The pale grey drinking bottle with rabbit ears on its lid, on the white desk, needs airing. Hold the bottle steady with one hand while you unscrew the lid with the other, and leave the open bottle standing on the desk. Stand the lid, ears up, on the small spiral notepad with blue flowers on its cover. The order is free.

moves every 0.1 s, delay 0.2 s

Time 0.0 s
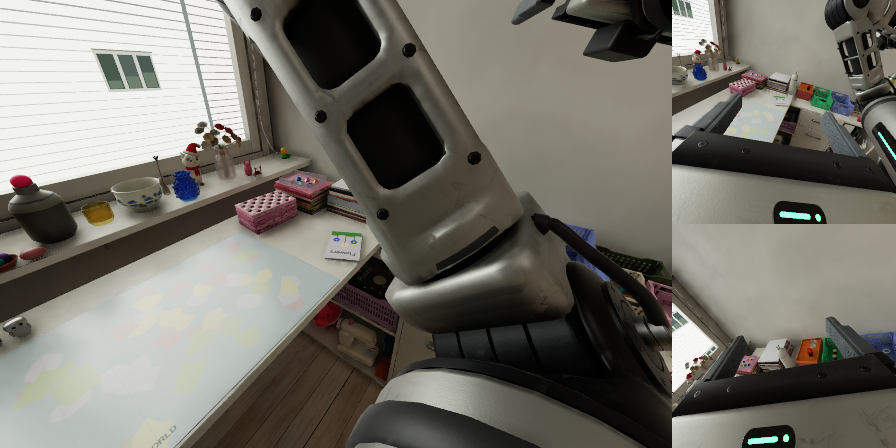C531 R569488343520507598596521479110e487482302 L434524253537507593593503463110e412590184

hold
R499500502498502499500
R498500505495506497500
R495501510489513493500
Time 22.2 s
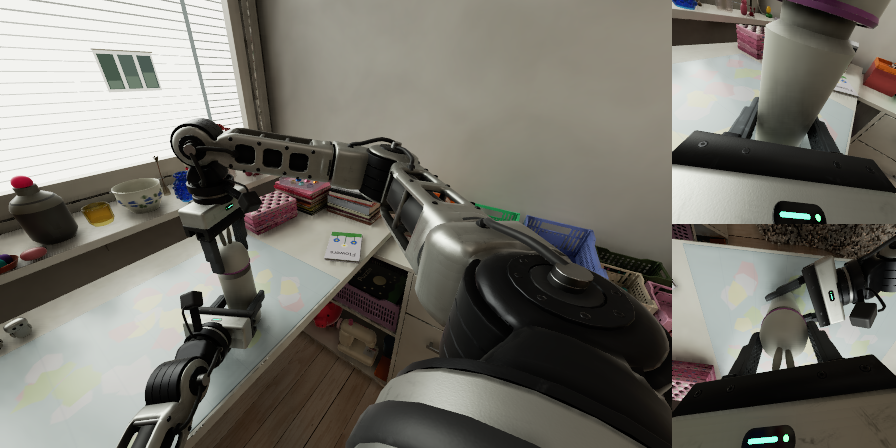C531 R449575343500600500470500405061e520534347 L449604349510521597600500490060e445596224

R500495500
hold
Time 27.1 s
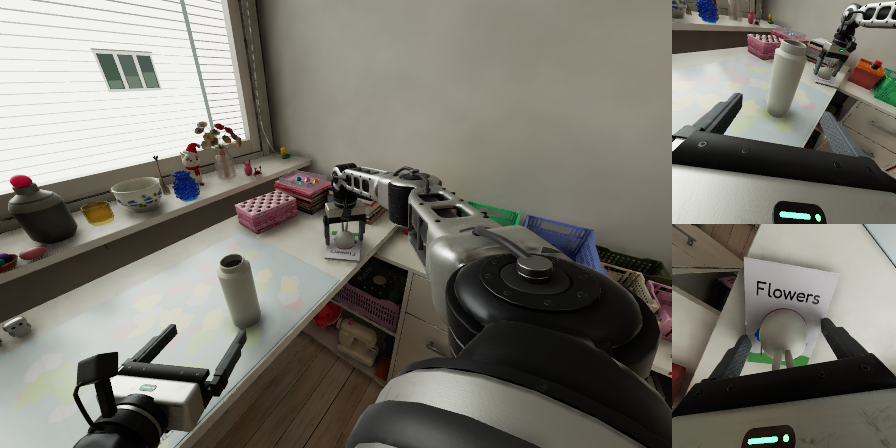C531 R506613413500600500402500478100e533546347 L446592315510521597600500490110e445607195

R500460500500501500500
R498453499500503501503
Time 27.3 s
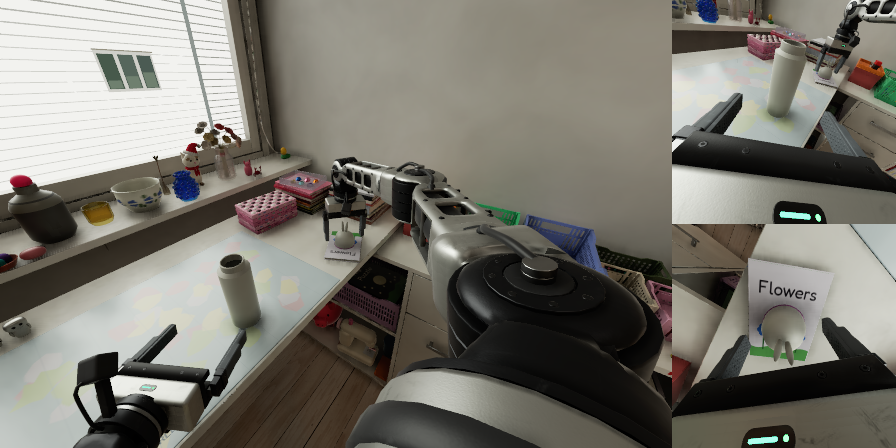C531 R506606413500600500402500478106e535543347 L446592315510521597600500490110e445607195

R488451497501509503500
R478452495502518506500
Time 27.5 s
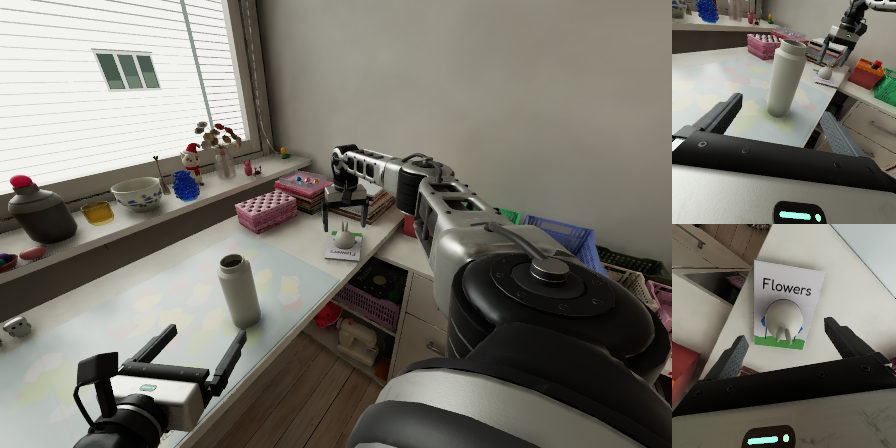C531 R505594412498600501402499482109e537540347 L446592315510521597600500490110e445607195

R466457491502527511500
R459463488502534514500
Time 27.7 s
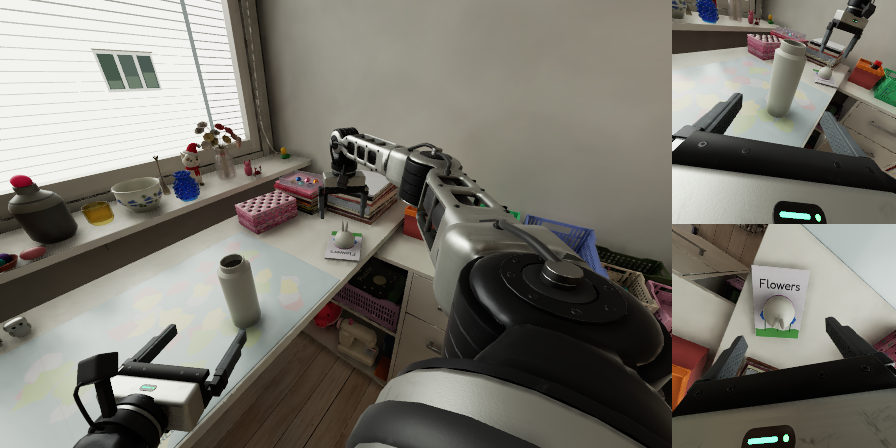C531 R501586412495600503400495492109e538536347 L446592315510521597600500490110e445607195

R457469483501537516500
R458473478500538517500
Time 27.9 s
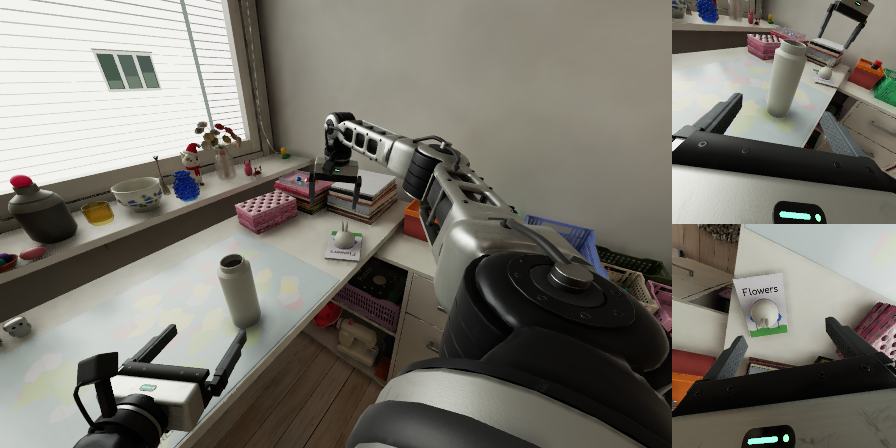C531 R492578409486599507402485516109e540535346 L446592315510521597600500490110e445607195

R461476474498538518500
R462480470495537520500
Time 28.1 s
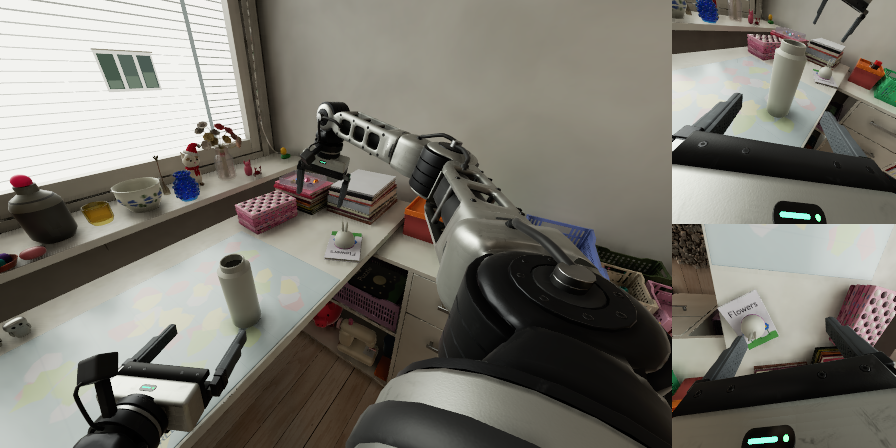C531 R483572404477596513413474542109e544534346 L446592315510521597600500490110e445607195

R465485464493536521500
R467489460492535521500e520499493
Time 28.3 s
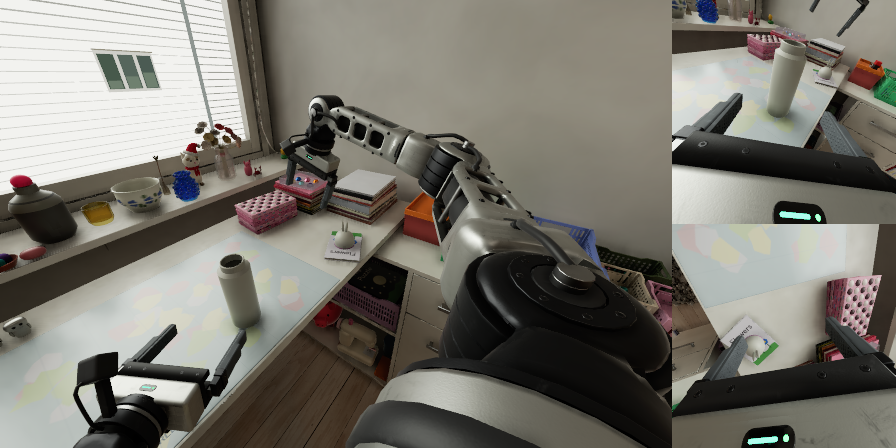C531 R475567398467593518433464565109e548535345 L446592315510521597600500490110e445607195

R470493455490534522500
R472497452489532523500 L500500500
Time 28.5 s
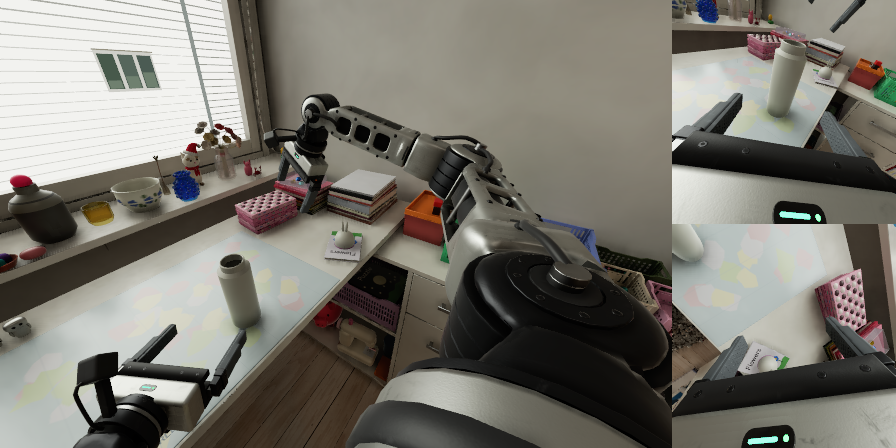C531 R468565390459588523458459581109e552535344 L446592315510521597600500490110e445607195

R475502449488530523500
R478505447487528523500
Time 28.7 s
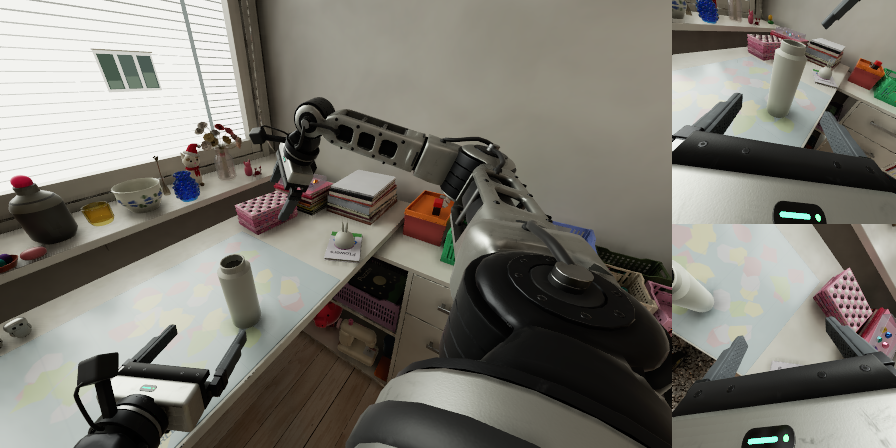C531 R462564380450582528486461591109e556535342 L446592315510521597600500490110e445607195

R481508446486525522500
R484510447486522521500
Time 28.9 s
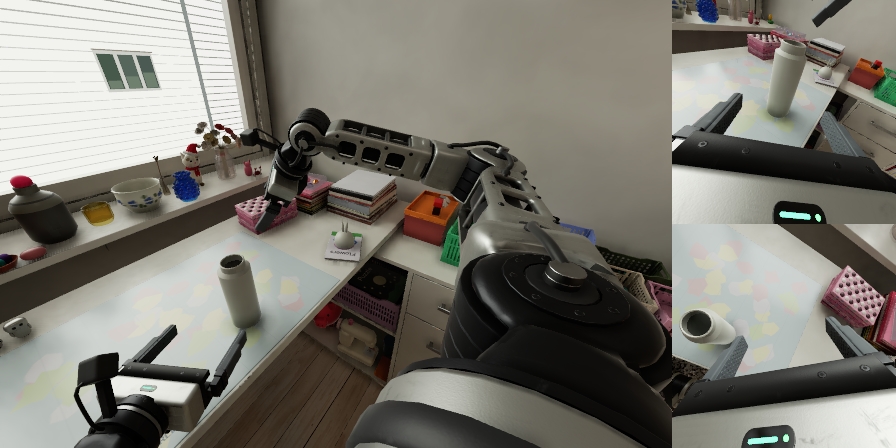C531 R456565365441574533517471594109e559536341 L446592315510521597600500490110e445607195

R487510453487518518500
R490508461489514515500
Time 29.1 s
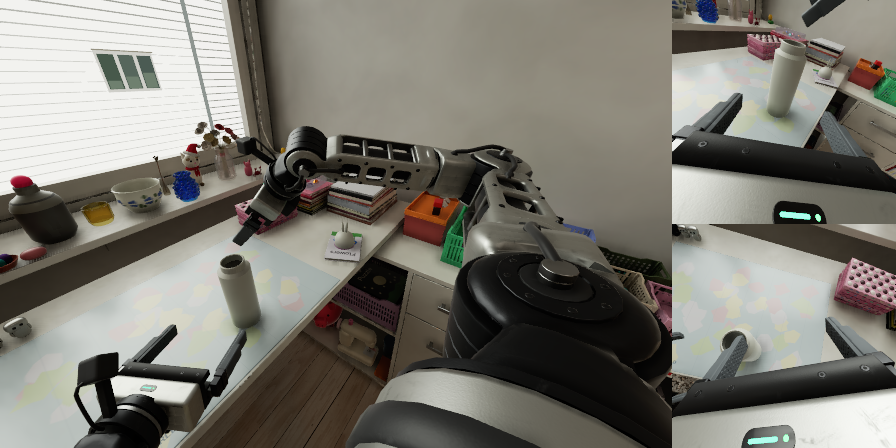C531 R453567357437569535531481593109e559537341 L446592315510521597600500490110e445607195

R493506473492510511500
R496505482495507507500
